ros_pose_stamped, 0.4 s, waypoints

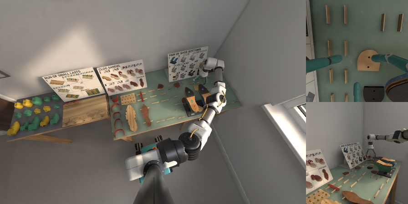R 562 -669 861, 0 0 -100, -85 52 0, 68, tips 0 -41 200, 35 20 200, -35 20 200. Base. Camera 54 -30 1879, 39 -11 -91, -29 -96 -1
pose: {position: {x: 0.5620, y: -0.6686, z: 0.8607}, orientation: {x: -0.490, y: 0.872, z: 0.000, w: 0.001}}
gripper: {position: 0.0683}
thumb: {thumb_x: 0.0000, thumb_y: -0.0406, thumb_z: 0.1997}
index: {index_x: 0.0351, index_y: 0.0203, index_z: 0.1996}
middle: {middle_x: -0.0350, middle_y: 0.0204, middle_z: 0.1995}
base: {forward: 0.0000, left: 0.0000, turn_left: 0.000}

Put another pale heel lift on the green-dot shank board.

pose: {position: {x: 0.5312, y: -0.6661, z: 0.8215}, orientation: {x: -0.490, y: 0.872, z: 0.000, w: 0.001}}
gripper: {position: 0.0679}
thumb: {thumb_x: 0.0000, thumb_y: -0.0406, thumb_z: 0.1998}
index: {index_x: 0.0341, index_y: 0.0198, index_z: 0.1991}
middle: {middle_x: -0.0340, middle_y: 0.0199, middle_z: 0.1991}
